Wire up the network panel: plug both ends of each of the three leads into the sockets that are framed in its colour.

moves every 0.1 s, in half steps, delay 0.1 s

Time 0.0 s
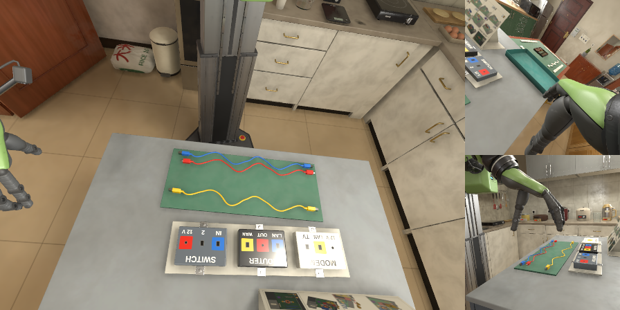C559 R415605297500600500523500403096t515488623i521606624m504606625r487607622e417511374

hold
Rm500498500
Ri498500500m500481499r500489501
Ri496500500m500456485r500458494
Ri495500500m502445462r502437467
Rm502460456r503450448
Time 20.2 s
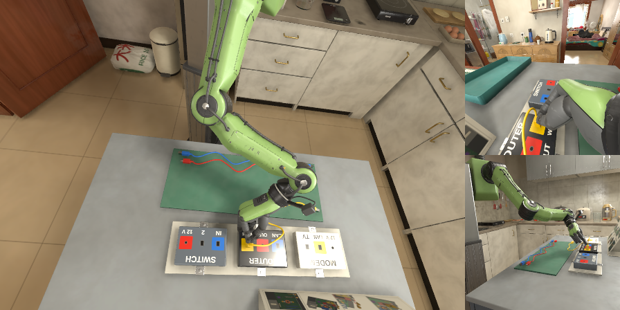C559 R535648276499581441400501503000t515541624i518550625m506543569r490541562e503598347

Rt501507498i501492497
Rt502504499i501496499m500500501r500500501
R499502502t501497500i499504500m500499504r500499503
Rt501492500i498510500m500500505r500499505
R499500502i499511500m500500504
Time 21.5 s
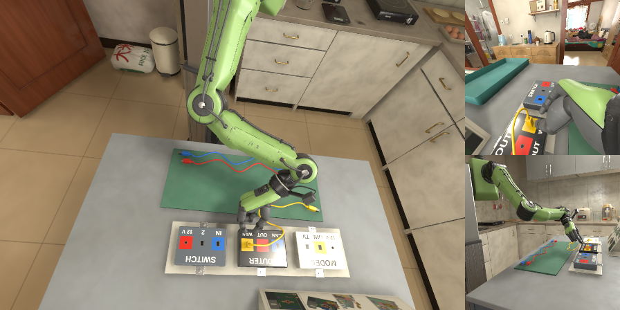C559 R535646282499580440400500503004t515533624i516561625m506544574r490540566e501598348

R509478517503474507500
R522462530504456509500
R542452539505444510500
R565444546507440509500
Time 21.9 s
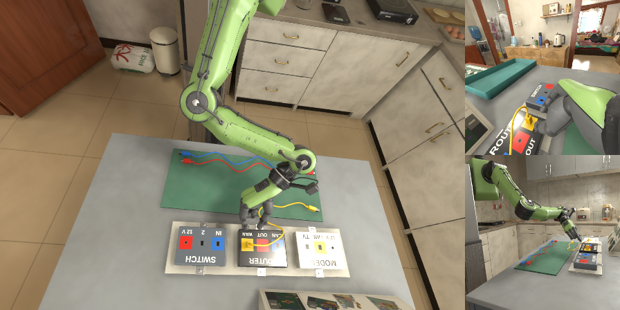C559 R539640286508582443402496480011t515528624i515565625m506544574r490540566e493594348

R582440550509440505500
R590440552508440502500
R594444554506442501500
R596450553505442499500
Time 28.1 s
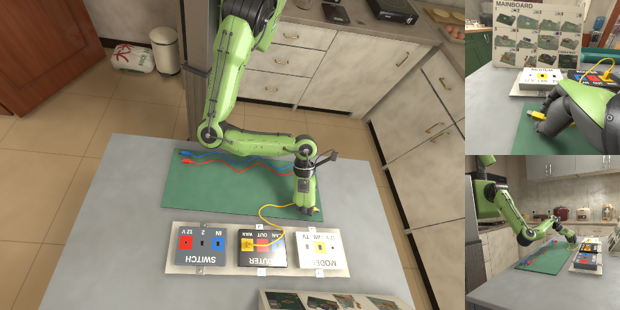C559 R591663305546588486470501405011t516528625i515566625m506543574r490540566e505635354

hold
hold
Rt500498501
hold
hold
Rt499498500
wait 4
Rt499503500i500497500
Rt499505500i500496500
Ri500495500
Rt500506500i501495500
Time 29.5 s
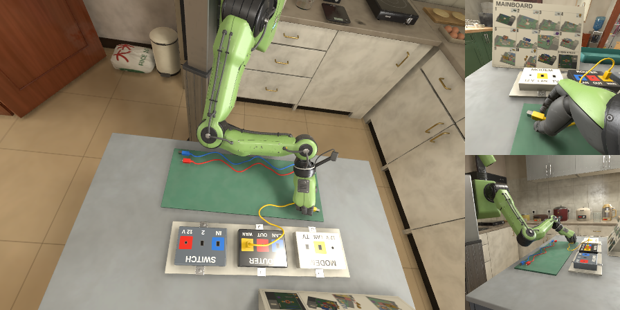C559 R591662305546588486470501405008t516530625i515562625m506543574r490540566e506635354

Rt500506499i501495500
Rt499506499i500495500
Rt499506499i500495500
Rt499501500i500499500
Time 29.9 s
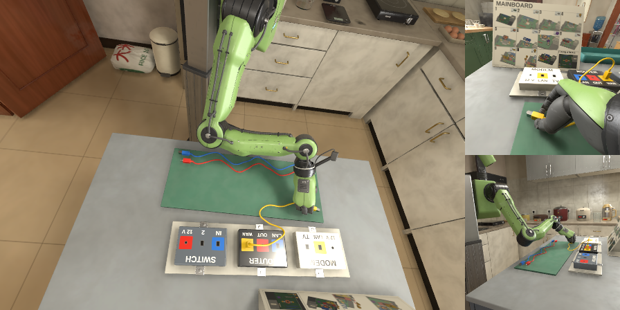C559 R591663305546588486470501405002t516533625i516558626m506543574r490540566e506635354

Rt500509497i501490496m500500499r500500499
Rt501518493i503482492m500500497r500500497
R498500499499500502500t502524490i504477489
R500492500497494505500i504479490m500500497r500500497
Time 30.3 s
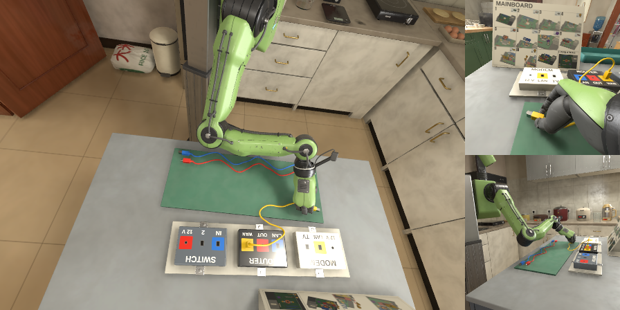C559 R591663305546588486470501405000t516534624i516556625m506544572r490540564e506635354

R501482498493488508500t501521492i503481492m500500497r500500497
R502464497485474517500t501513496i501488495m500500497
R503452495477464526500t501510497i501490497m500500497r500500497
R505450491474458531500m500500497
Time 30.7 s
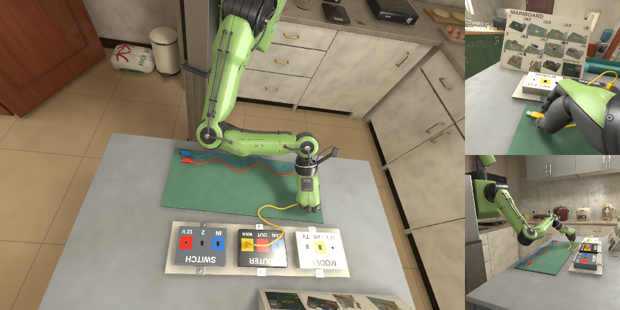C559 R591658305539591485483491402000t515535624i516556625m506544569r490540561e505634353

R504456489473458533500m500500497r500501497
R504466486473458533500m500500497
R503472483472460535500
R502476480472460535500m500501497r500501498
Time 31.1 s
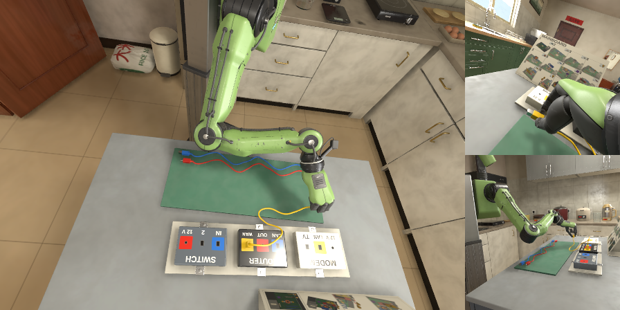C559 R591649301520595475522471407001t515535624i516557626m506544565r490541558e504628347

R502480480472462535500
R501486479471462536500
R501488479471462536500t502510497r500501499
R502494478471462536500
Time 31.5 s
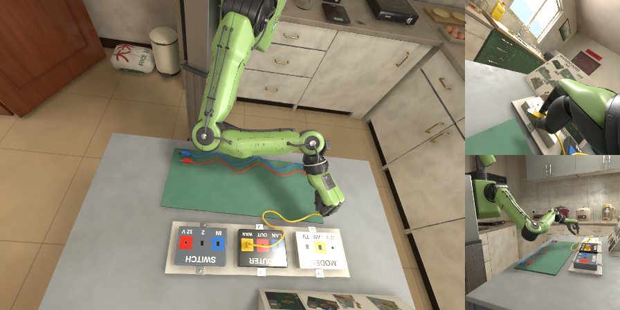C559 R591645296505591459555463425001t516535624i516557626m506545563r490542556e502625344

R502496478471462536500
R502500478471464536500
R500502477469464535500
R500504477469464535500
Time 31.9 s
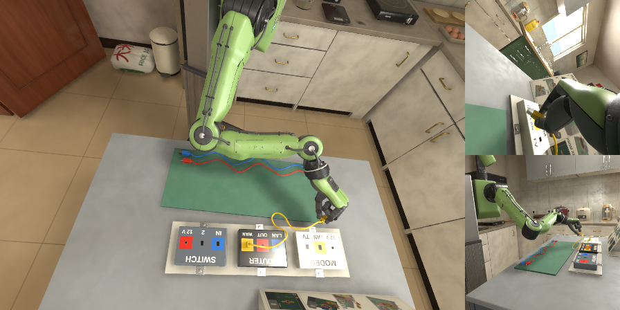C559 R591644290496581441581468451001t517535624i516557626m506545563r490543555e500623343

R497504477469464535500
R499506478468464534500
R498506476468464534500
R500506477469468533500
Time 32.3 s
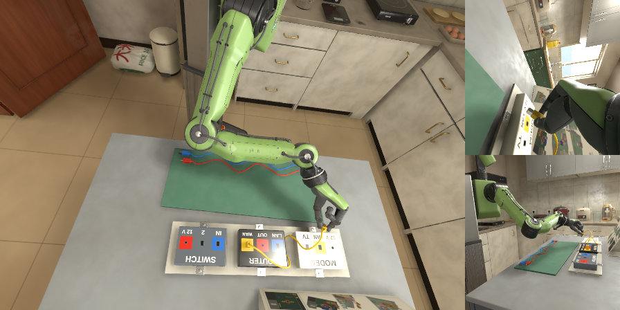C559 R590645285495563423597483480001t517535624i516557626m506545563r490543555e498621342

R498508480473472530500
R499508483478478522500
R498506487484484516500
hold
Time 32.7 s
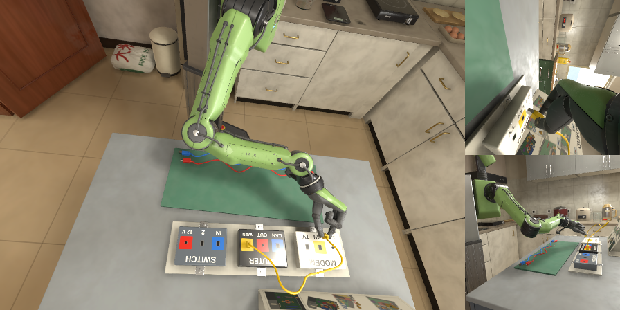C559 R590646280499549413600498498001t517535624i516557626m506545563r490543555e496620342

R500500500498498503500
hold
Rt500510497i502489496
R500500500500500500500
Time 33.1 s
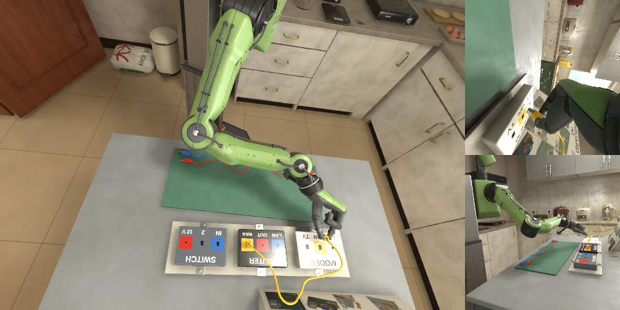C559 R590646280499548412600500499001t516535624i516557626m506545563r490543555e496620342

hold
hold
hold
R500500484495494501500
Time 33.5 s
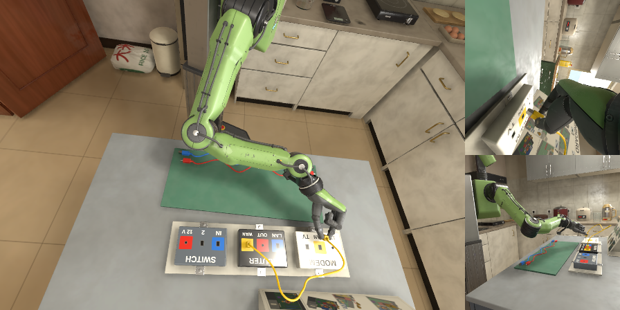C559 R590646280499548412600500499001t516535624i516557626m506545563r490543555e496620342

R501502468490490501500
R499506462
R500510472496498500500
R502510485
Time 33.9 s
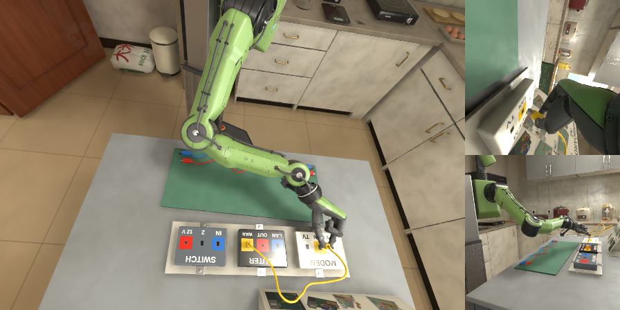C559 R590647274503544410600501503001t516535624i516557626m506545563r490543555e497619341

R503506495
R500504500
R500502500500500500500
R500500500
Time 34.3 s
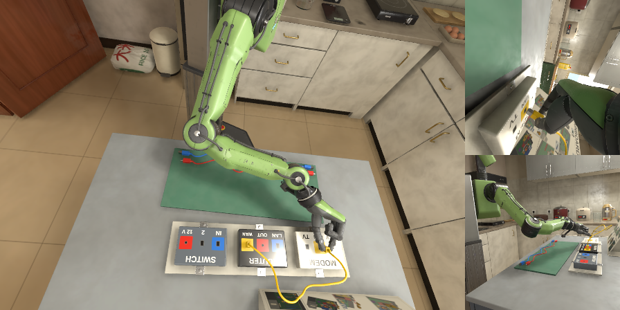C559 R591648273503543410600501504001t516535624i516557626m506545563r490543555e497620341

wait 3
R499504502
R499510502
R500510500
R499504497500500500500
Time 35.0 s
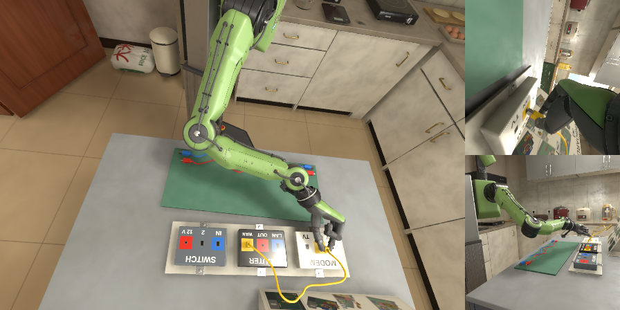C559 R590650273503544410600501504001t516535624i516557626m506545563r490543555e498621342

R500502496
R499502497
R500502500
R499504502
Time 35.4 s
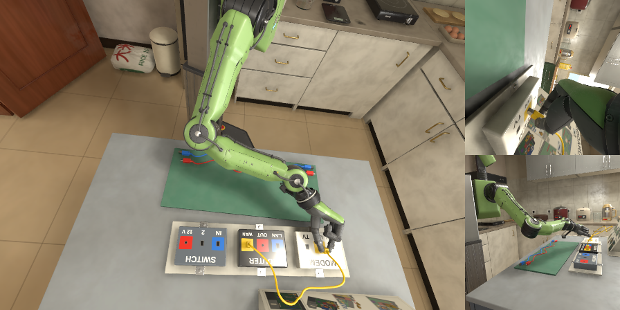C559 R590650272503544410600501504001t516535624i516557626m506545563r490543555e498621342

R500502504
R499502509502500501500
R500502512t501512496i502486494
R500502512t502515495i503484493
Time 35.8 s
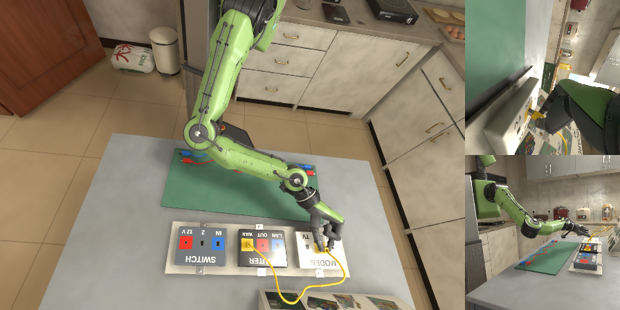C559 R590650273503544410600501504001t515535624i516557626m506545563r490543555e497621342

R500502512502500501500t502517494i503482492
R498504511t503520493i504480491
Rt503522492i504478490
R497502501t504523491
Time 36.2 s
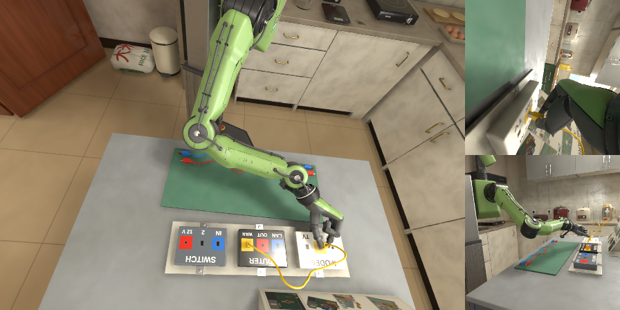C559 R590650276503545411600501504001t515535624i516556625m506545563r490543555e497621342

R497506498i504477489
R494510499
R494510499502500501500
hold
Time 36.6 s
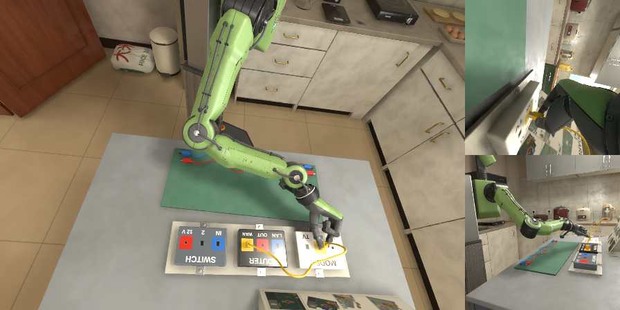C559 R590651276503545411600501504000t516535624i518556625m506545563r490543555e496621342

hold
hold
hold
hold
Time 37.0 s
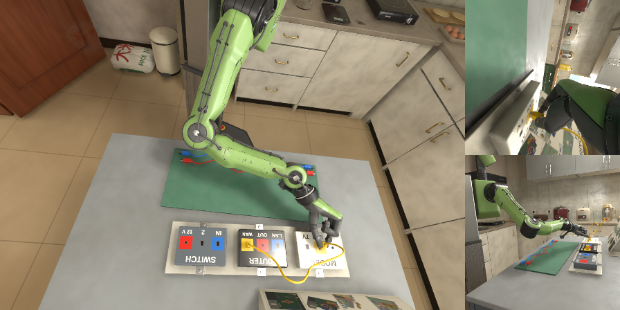C559 R590651275503545411600501504000t516536624i518556625m506545563r490543555e496621342

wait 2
R497504501t502518494i502481492
R500500500t501507498i500492497
Rt500499500i499501500
R499500502500500500500t499498500i499502500
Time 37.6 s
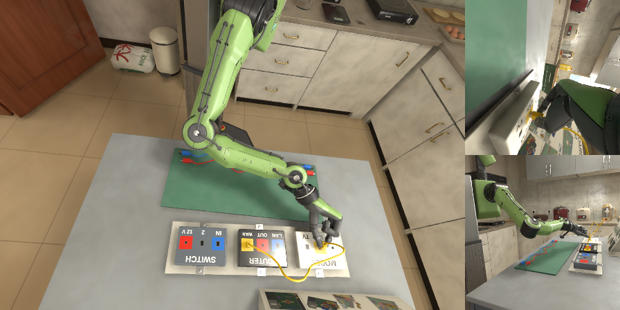C559 R590651275503545411600501504001t517535624i519557626m506545563r490543555e497621342

R499492502i500501500
R501482503498500499500
R501478503
R501478503498500499500
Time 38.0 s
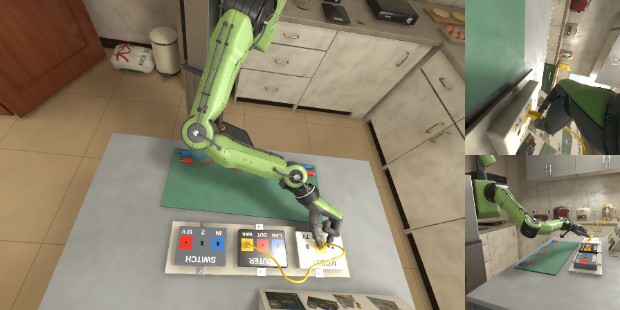C559 R590649276503545411600501504004t516533624i518559626m506545563r490543555e496619341

hold
Ri499501500m500499504r500499503
Rt499500500i498501500m500498507r500497506
R501498498m500498507r500497507
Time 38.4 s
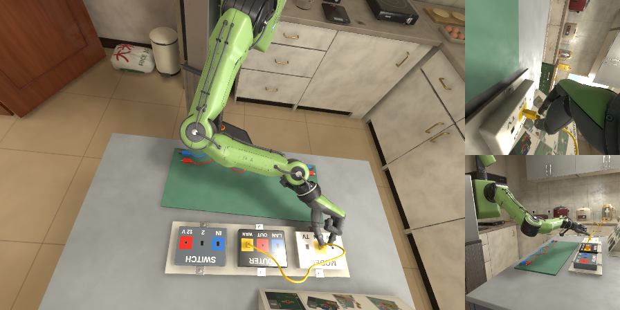C559 R590647276503544410600501504003t516533624i517560626m506544565r490542557e495618341

Rm500500504r500499506
Rm500501504r500500505
Rt499505500i500494500m500501504
R501500498
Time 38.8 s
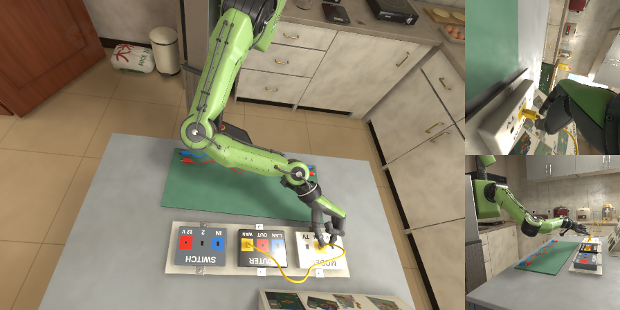C559 R590646276503544410600501504003t516533624i516560626m506543572r490540565e496618341

R499500497t500505500i501493500
Rt500505500i500498500
Rt500506500i500498499
Rt500507500
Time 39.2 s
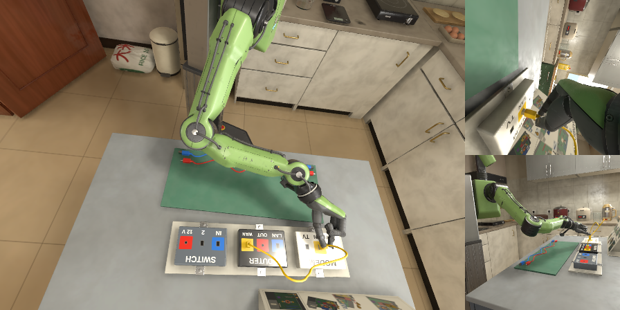C559 R590646275504544410600500504000t515536625i516556627m506544574r490540566e496618340

R499504497t500510499
R499510495t501511497i502489497
R497516493t502513496i502487496m500500498r500501499
R492522493i502487496m500500497r500501498
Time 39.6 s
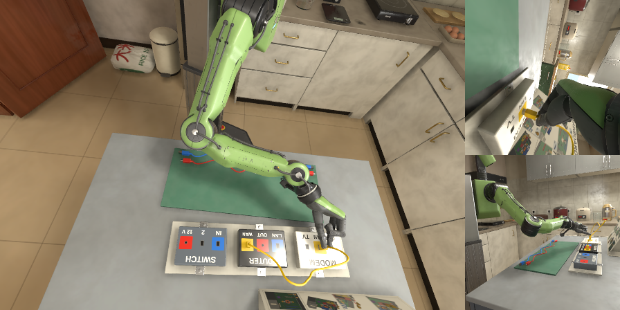C559 R590647275504544410600500504000t513538626i516554626m506544574r490540566e496618341

R490524494502500504500t503512496r500500497
R488526493m500500498r500500498
R488530493
R486532492
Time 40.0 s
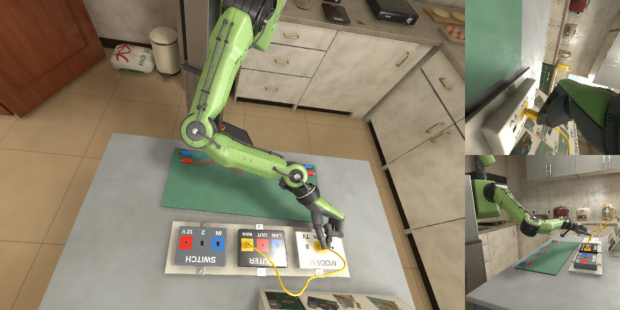C559 R590648275505543410600501505000t513540625i516554626m506544571r490541563e496618341

R486532492505502503500
R489530491
R492526490
R491524488
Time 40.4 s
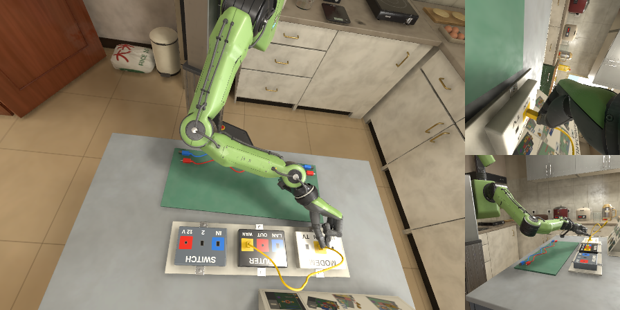C559 R590649275505544410600500506000t514541625i516554626m506544570r490541563e495619341

hold
hold
R495514490501504503500
R498508492
R498512492
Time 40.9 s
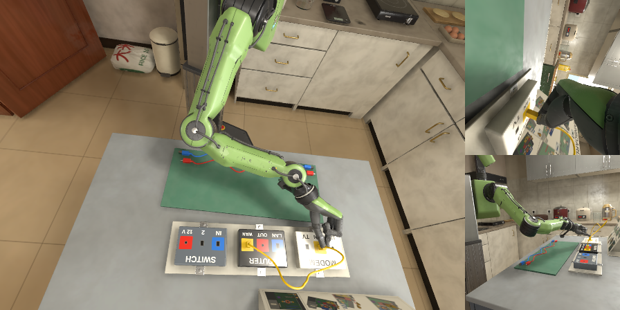C559 R590648275504544410600501505000t514540625i516554626m506544570r490541563e496619341

R493518491502500501500
R490522489
R488528488
R487530490502502504500
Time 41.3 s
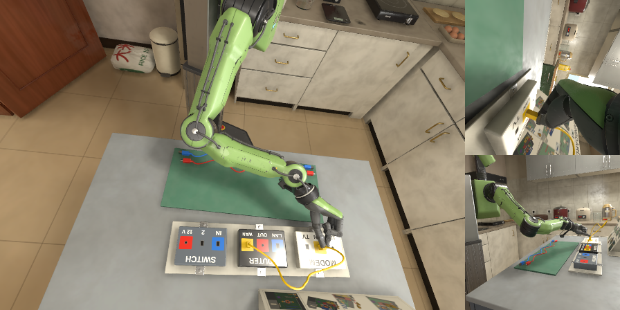C559 R590649275505544410600500505000t514540625i516553626m506544570r490541563e496619341

R486532489
R487532490
R489530491
hold
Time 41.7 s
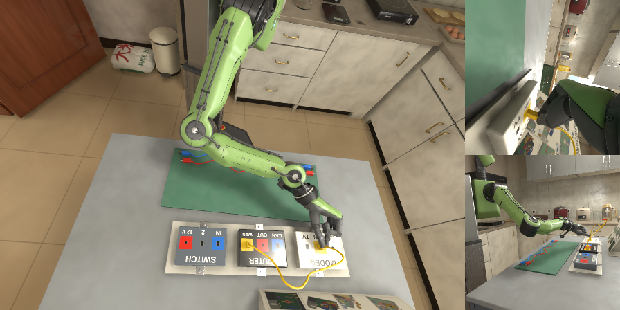C559 R590649276505544410600501506000t513541625i516554626m506544570r490541563e495619341

R490530489
R488530488
hold
hold
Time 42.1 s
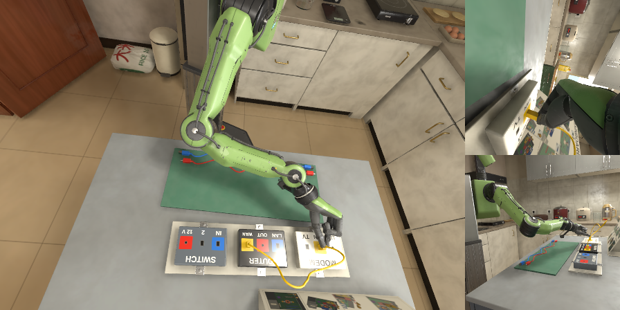C559 R590649276505544410600500506000t513541625i516554626m506544570r490541563e496619341

R494512494
R498498499502504501500
R501494498
R500492500
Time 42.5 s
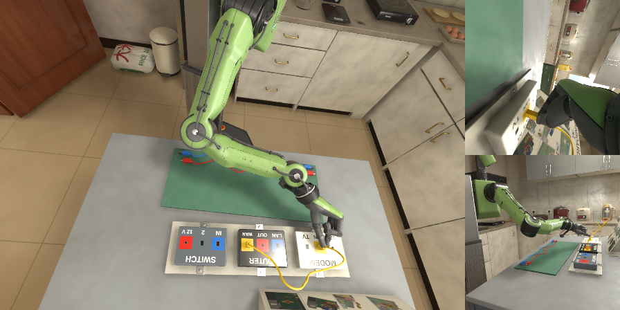C559 R590648276504545411600501504000t515541625i516553626m506544570r490541563e495619341

hold
hold
R499500497r500500499
hold
